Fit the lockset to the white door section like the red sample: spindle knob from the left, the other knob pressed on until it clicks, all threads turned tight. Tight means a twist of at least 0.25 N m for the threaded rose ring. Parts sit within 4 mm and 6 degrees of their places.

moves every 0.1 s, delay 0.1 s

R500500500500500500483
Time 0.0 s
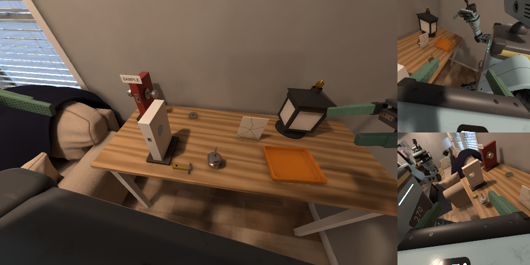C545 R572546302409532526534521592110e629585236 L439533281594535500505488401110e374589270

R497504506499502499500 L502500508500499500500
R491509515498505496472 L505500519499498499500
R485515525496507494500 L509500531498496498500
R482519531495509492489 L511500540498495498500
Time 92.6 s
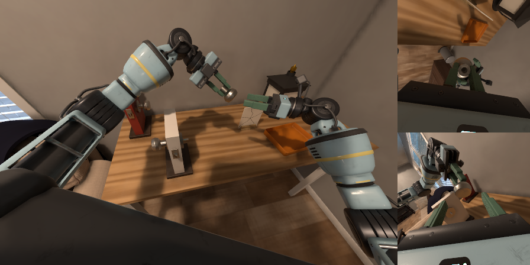C545 R541565357409505540540524588080e603592264 L525564365575565489563434541024e433555320

R500500500
R499500501
R493499503
R485499506
R478499509501499501500
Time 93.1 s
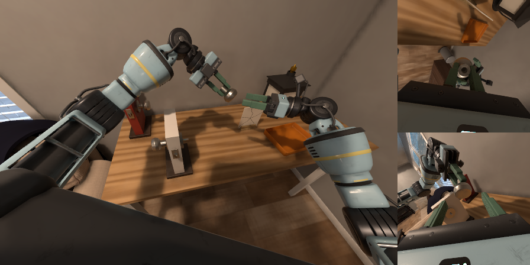C545 R539565358409505540540524588080e602592265 L525564365575565489564434541024e433555320

R475499511
R476499511
R479500509
R484501507
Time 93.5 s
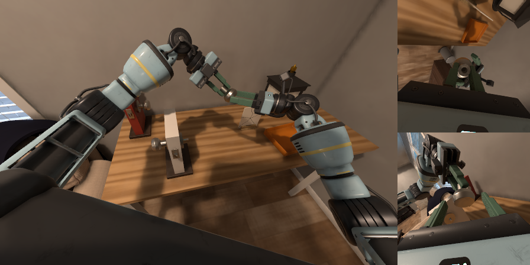C545 R530565362408503539539524589080e596591269 L525564365575565489564434540024e433555320

R489500505
R495500503
hold
hold
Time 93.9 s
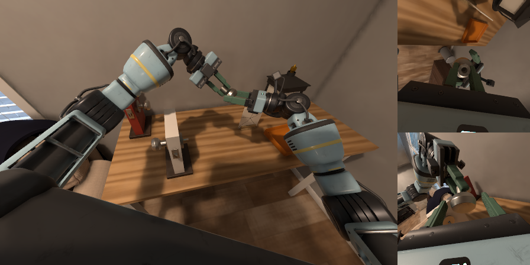C545 R525565364408504540539524589080e593590272 L525564365575565489563434540024e433555320

R500500499500500500460
R500500500500500500460
R500500500500500500460
R500499500500500500460
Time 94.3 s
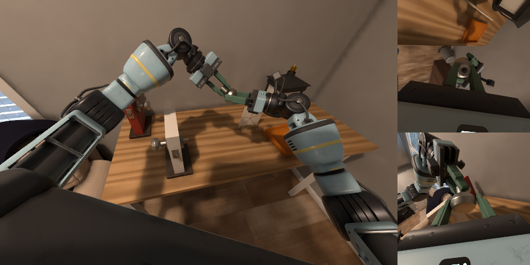C545 R525565364408504540539524589058e593590272 L525564365575565489563434540024e433555320

R500500500500500500490
R500500500500500500490
R500500500500500500490 L500500499499500500500
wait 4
L500500499500500500528
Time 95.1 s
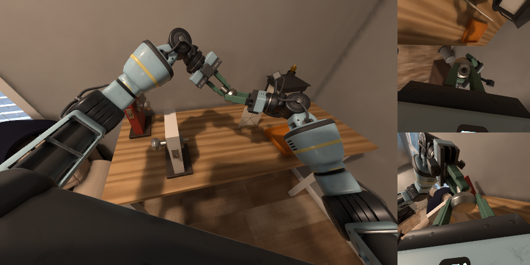C545 R525565364408504539539524589054e593590272 L525563365575565489563434541024e433555320

hold
L500500500
hold
hold
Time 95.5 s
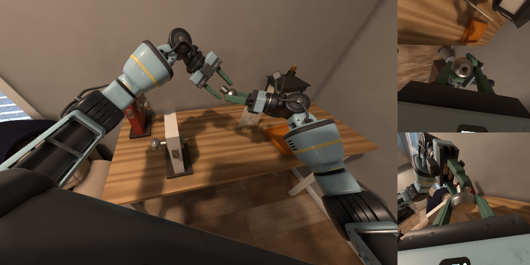C545 R525565364408504540539524589054e593590272 L525563365575565489563434541052e433555320

hold
L496497501
L490491502
L483485503
R499500500 L478481503
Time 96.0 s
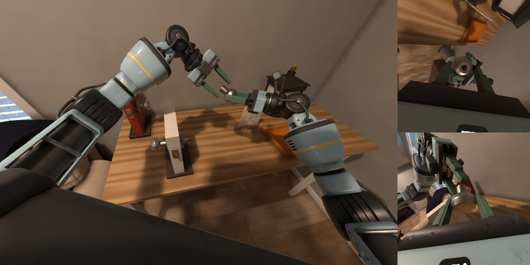C545 R525565364408504540539524589054e593590272 L522561366575565489563434541052e432554320

R497503498501499499500 L478480503
R494508495502497497500 L480483503
R491514492503494495500 L486488502
R487519489505492492500 L492493501
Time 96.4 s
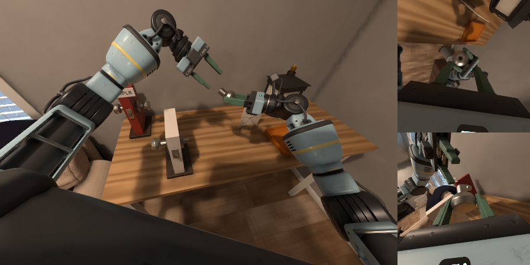C545 R523567362407506537537520591054e593591272 L514553367575565489563434541052e427550320

R483523487506490490500 L496497500
R481526486506488489500
R482528485506488489500 L500500500
R483528485507488489500
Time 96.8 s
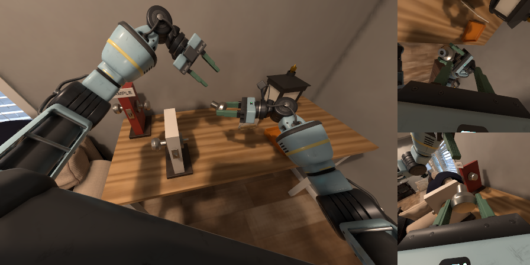C545 R516578357404517523524508597054e590591273 L512552367575565489563434541052e426549320

R485527485506487489500
R486526486506487489500
R487526487506487490500
R488525486506487490500
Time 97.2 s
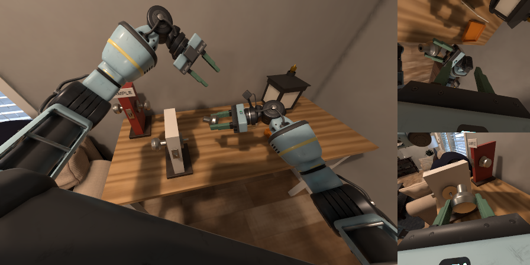C545 R510589350405530507506495600054e587590275 L512552367575565489563434541052e426549320

R489524487506487490500
R490524488506487490500
R491521489505489491500
R493517491504491492500
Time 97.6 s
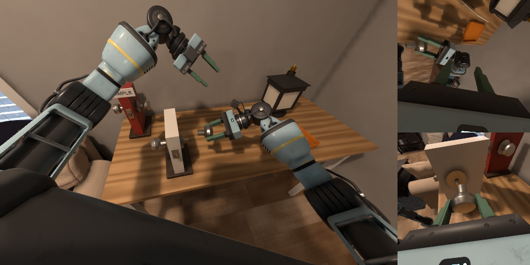C545 R505600345410543493486487598054e583588277 L512552367575565489563434541052e426549320

R496512494503494495500
R498505497501497498500
hold
hold
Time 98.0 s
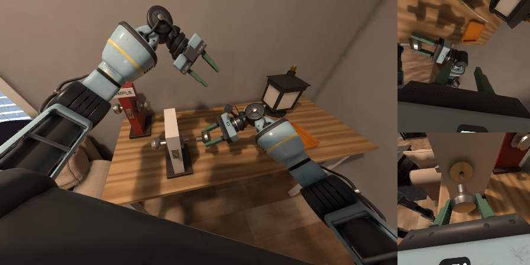C545 R503604343414549488478485596054e581587279 L512552367575565489563434541052e426549320

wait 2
R497499501
R493499501
R490499501
R489500501500500501500
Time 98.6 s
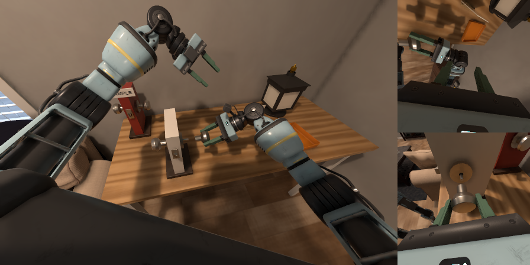C545 R502604343414549488478485596054e580587279 L512552367575565489563434541052e426549320

R490500500
R492500499
hold
hold
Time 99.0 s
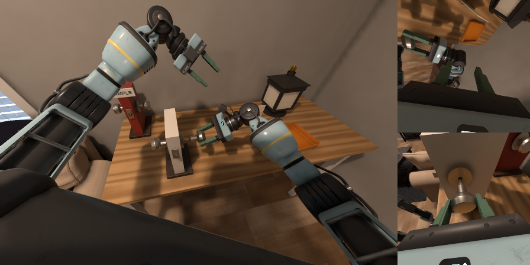C545 R498604343413548488478484596054e578587280 L512552367575565489563434541052e426549320

hold
hold
R498499499
R495499499
R493500499
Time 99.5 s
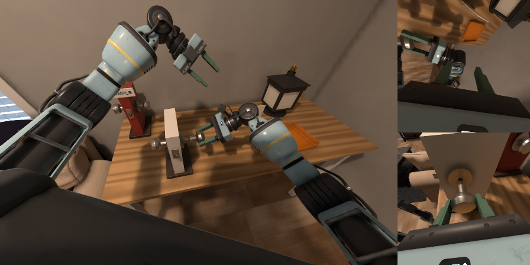C545 R497604343413548488478484596054e578587280 L512552367575565489563434541052e426549320

R493500499
R494500498
R495500498
hold
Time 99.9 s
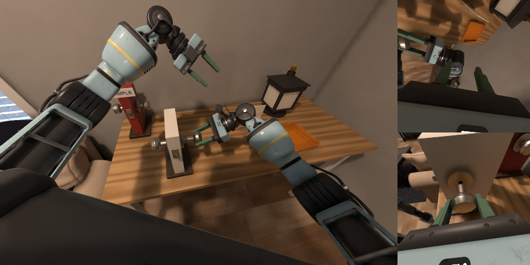C545 R494604342413549488478485596054e576587280 L512552367575565489563434541052e426549320

R499499500
hold
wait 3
R497500499
R494500499
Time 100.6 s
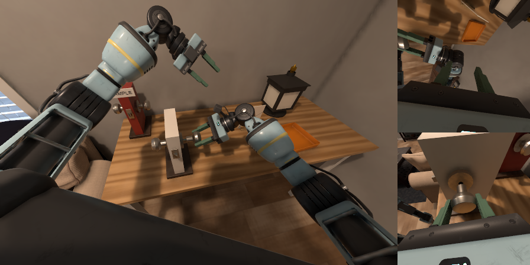C545 R494604342413549488478484596054e576587280 L512552367575565489563434541052e426549320

R491500498
R489499498
R489499497
R489500497
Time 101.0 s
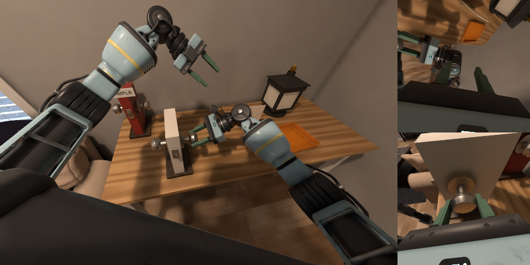C545 R490604341414549488478485596054e574587280 L512552367575565489563434541052e426549320

R487500497
R486500497
R490500498
R495499498 L497499500
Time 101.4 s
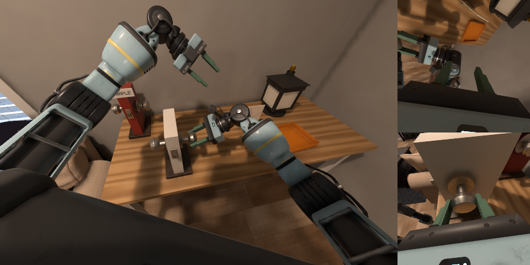C545 R489604341414549488478485596054e573587280 L512552367575566489563434541052e425549320

R500500500
R503500501
R504500501
hold
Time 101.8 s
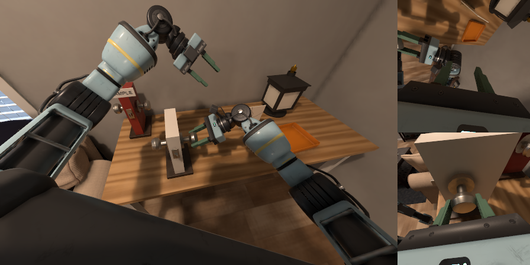C545 R491604341413549488478485596054e575587280 L512552367575565489563434541052e426549320

hold
R503500501500499500523
hold
hold
hold
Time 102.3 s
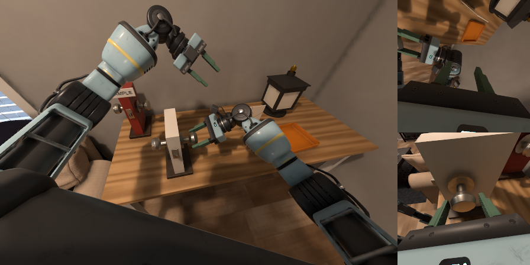C545 R491604341413548488478485596075e575587280 L512552367575565489563434541052e426549320

R501499500e498502499
R507496501
R515492502
R522488503
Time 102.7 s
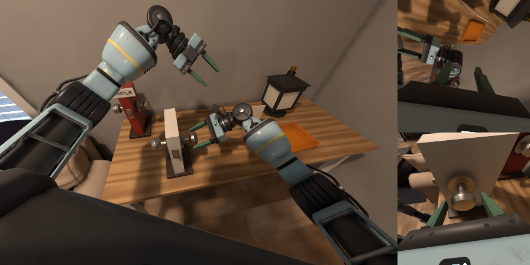C545 R492603341413548487477485596077e575587280 L512552367575565489563434541052e426549320

R526485503
R528484503
R528485503
R523487503
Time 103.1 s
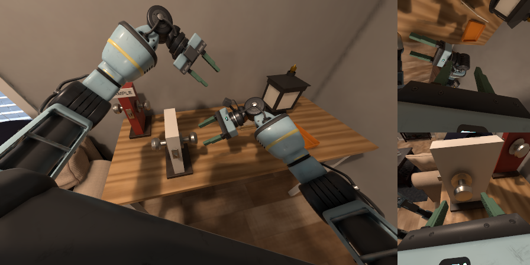C545 R503597343413549488478485596077e581585280 L512552367575565489563434541052e426549320

R518489503
R510494501
hold
hold
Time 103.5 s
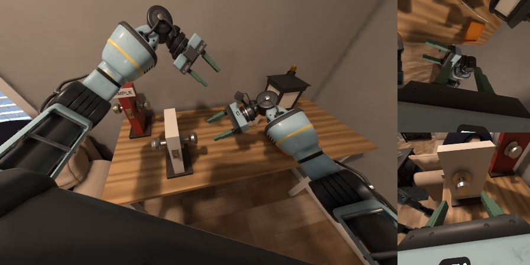C545 R511593344413549488478485596077e585582280 L512552367575565489563434541052e426549320

R500500500
hold
hold
hold
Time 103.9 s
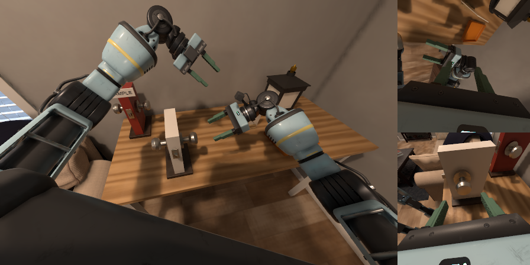C545 R511593344413548487477485596077e585582280 L512552367575565489563434541052e426549320

hold
hold
hold
hold
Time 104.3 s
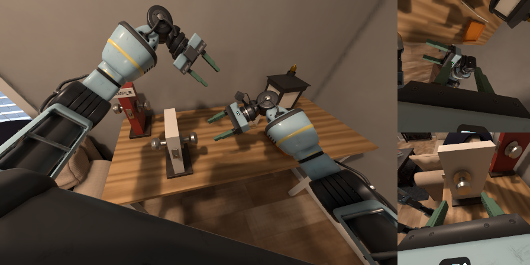C545 R511593344413548487477485596077e585582280 L512552367575565489563434541052e426549320

done
